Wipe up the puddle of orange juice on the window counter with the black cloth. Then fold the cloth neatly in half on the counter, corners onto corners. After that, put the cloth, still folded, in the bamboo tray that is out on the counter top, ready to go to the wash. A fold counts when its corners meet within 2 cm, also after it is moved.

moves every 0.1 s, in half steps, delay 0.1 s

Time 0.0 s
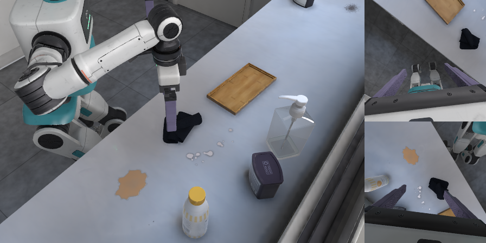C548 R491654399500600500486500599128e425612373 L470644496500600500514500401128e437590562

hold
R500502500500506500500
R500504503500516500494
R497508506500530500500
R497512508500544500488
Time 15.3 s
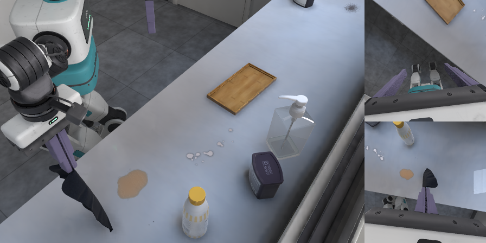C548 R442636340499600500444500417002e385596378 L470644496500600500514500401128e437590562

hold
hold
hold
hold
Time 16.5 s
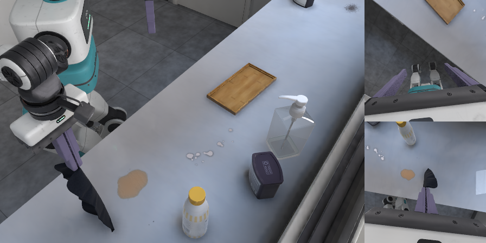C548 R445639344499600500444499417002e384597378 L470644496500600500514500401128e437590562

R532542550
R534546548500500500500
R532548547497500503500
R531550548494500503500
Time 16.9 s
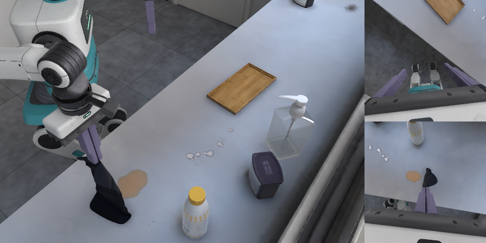C548 R452648354499600498444498417002e382598378 L470644496500600500514500401128e437590562

R531552545493500504500
R531552545493500504500
R532552547494500503500
R531554545494500503500
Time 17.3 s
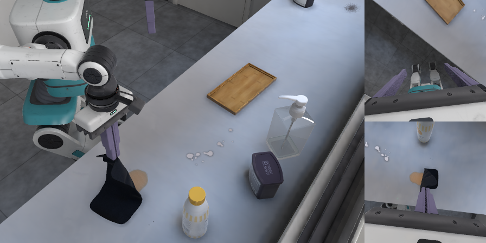C548 R459660365495600493444491418002e386596378 L470644496500600500514500401128e437590562

R532554544493500504500
R532552544493498504500
R532552547496498504500
R531554545494500503500
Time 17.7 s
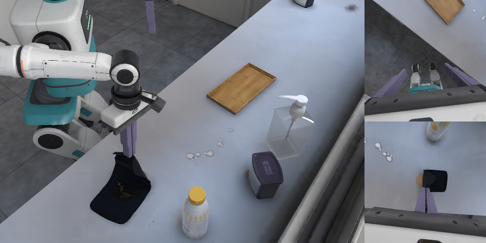C548 R466672375492599487445485418002e395595378 L470644496500600500514500401128e437590562

R531554545493500504500
R532550547493500504500
R534546546493500504500
R532540544491500506500
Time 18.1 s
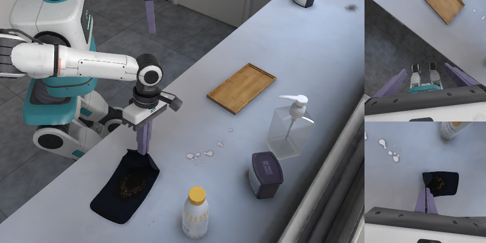C548 R473684385487597481445478419002e410595379 L470644496500600500514500401128e437590562

R532536547490500507500e578504525
R532530547487500507500e579518520
R532524547487500507500e578524522
R532520547490500507500e572526525
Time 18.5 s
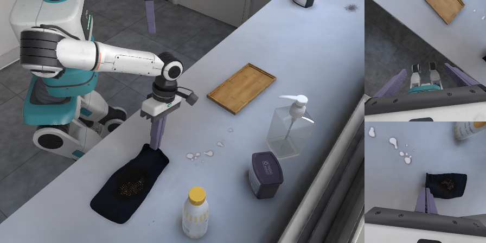C548 R480691396482594472447467422002e428595385 L470644496500600500514500401128e437590562

R529514544493500504500e556524520
R528510540e541522513
R527506538e532522510
R527504538e531520512
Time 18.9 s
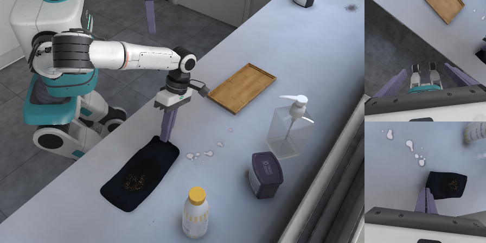C548 R486694405479592468448462424002e441601390 L470644496500600500514500401128e437590562

R527502538e531520514
R527502538e531518517
R525502540e530512524
R525502540
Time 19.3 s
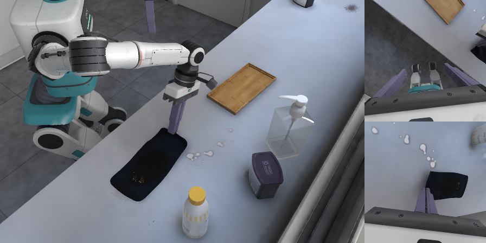C548 R492695414479592468448462424002e448605394 L470644496500600500514500401128e437590562

R527502538e528510528
R527502538e528518523
R527502538e527516524
R527502538e525506534
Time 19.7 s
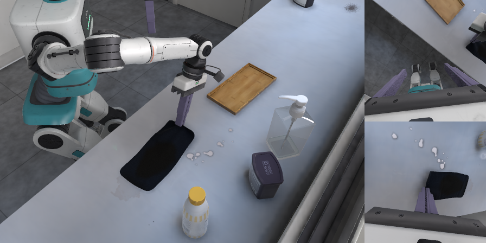C548 R498695423479593468448462424002e455608400 L470644496500600500514500401128e437590562

R527502538e524506536
R527502538e527524524
R524502533e524538510
R518502524e521540504
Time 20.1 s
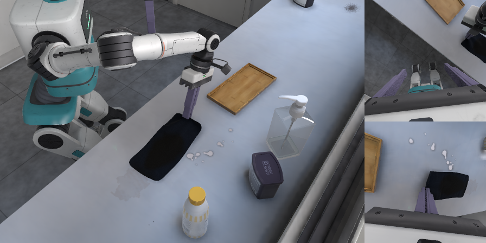C548 R504695431479593468448462424002e461611407 L470644496500600500514500401128e437590562

R508502514
hold
R500500500
hold
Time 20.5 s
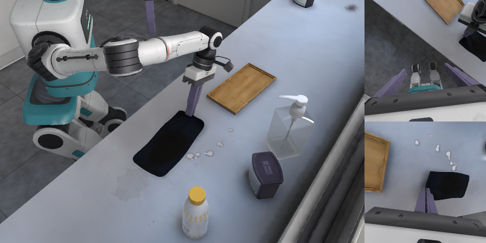C548 R505696434479593468448462424002e464616408 L470644496500600500514500401128e437590562

R500498497
R496486493
R489472486
R482458473
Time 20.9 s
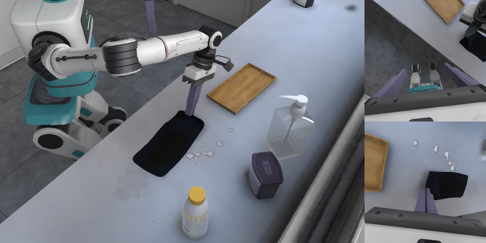C548 R505694433479593469448462424002e463615407 L471644496500600500514500401128e437590562

R473448459499498501500
R464442446
R457446436497500503500e449470452
R451458425496500504500e445476450
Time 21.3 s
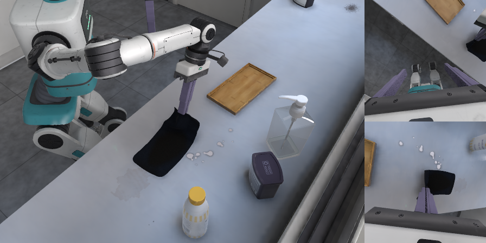C548 R498682423480593468448462423002e456610399 L470644496500600500514500401128e437590562

R448472422496498504500e440480450
R447492420496498504500e441492449
R448508422e442496453
R451528428497500503500e447494463
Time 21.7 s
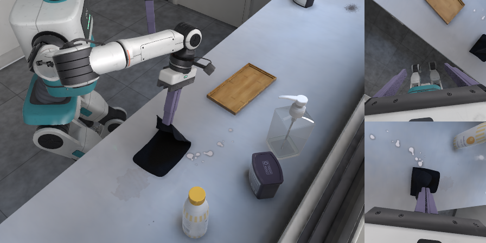C548 R487678405478591466450459423002e442606387 L470644496500600500514500401128e437590562

R455540435497500503500e452508463
R464542446497498503500e468526464
R472540455
R478540463497500503500
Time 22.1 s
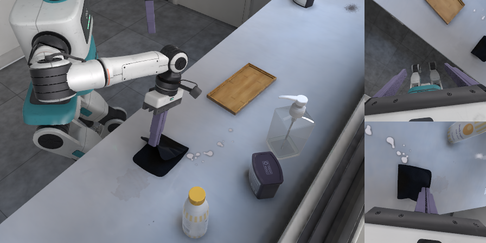C548 R478686392477591465451458424002e431609377 L470644496500600500514500401128e437590562

R479538470
R483532477
R489524483
R493512490
